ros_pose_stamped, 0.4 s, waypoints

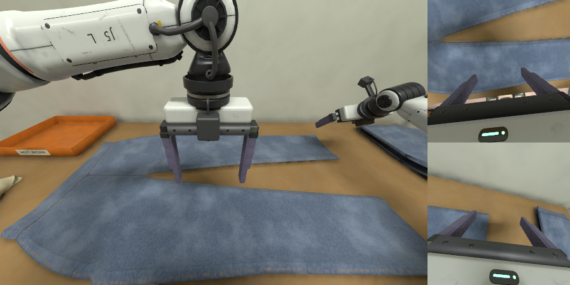R 714 -531 916, 73 -21 -65, -10 -98 20, 128. L 373 8 961, 0 0 -100, 0 -100 0, 128. Base. Head 0 35. Camera 158 0 1200, 82 0 -57, 0 -100 0
right_pose: {position: {x: 0.7137, y: -0.5308, z: 0.9158}, orientation: {x: 0.909, y: -0.008, z: 0.402, w: 0.111}}
right_gripper: {position: 0.1280}
left_pose: {position: {x: 0.3726, y: 0.0078, z: 0.9612}, orientation: {x: -1.000, y: 0.000, z: 0.000, w: 0.000}}
left_gripper: {position: 0.1280}
base: {forward: 0.0000, left: 0.0000, turn_left: 0.000}
head: {pan: 0.000, tilt: 0.612}

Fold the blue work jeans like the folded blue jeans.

right_pose: {position: {x: 0.7093, y: -0.4853, z: 0.9170}, orientation: {x: 0.929, y: -0.096, z: 0.355, w: 0.038}}
left_pose: {position: {x: 0.3710, y: 0.0052, z: 0.9583}, orientation: {x: -0.999, y: -0.026, z: 0.018, w: -0.013}}
base: {forward: -0.0001, left: 0.0000, turn_left: 0.000}
